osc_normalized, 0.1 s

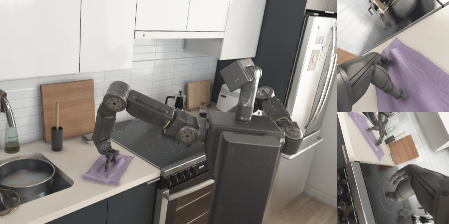R 372 185 1031, 42 16 -89, 20 95 26, 26, tips 12 20 105, 18 58 106, 3 58 105, -10 59 102, -23 61 92. L 281 541 921, 2 1 -100, -97 23 -2, 81, tips 13 10 103, 18 -90 104, 3 -91 105, -11 -90 102, -24 -88 86. Camera -1170 345 1739, 94 -4 -33, 0 -99 11

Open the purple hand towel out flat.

[-0.023, 0.048, -0.027, -0.012, -0.043, 0.104, 0.36, 0.000, 0.000, 0.000, 0.000, 0.000, 0.000, 0.000, 0.000, 0.000, 0.000, 0.000, 0.000, 0.000, 0.000, 0.000, -0.022, -0.042, 0.000, -0.003, 0.001, -0.110, -0.76, 0.001, -0.007, 0.001, 0.000, 0.007, 0.000, 0.000, 0.005, 0.006, 0.000, 0.000, 0.000, 0.000, 0.000, 0.000]
